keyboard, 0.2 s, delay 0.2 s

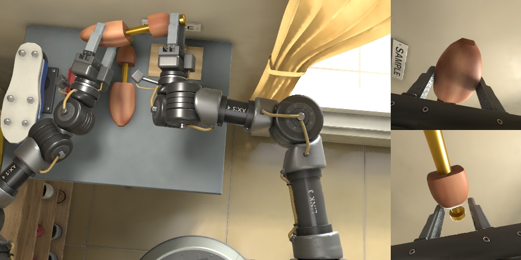R -29 1015 491, 6 -9 99, -23 -97 -7, 44. L -197 1055 476, 32 -4 95, -24 -97 5, 70. Base. Camera 1286, 1 97 23, 100 -1 0

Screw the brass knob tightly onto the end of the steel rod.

R> d6 r3 s17 k4 q9 L> d8 r5 w4 e7 x10
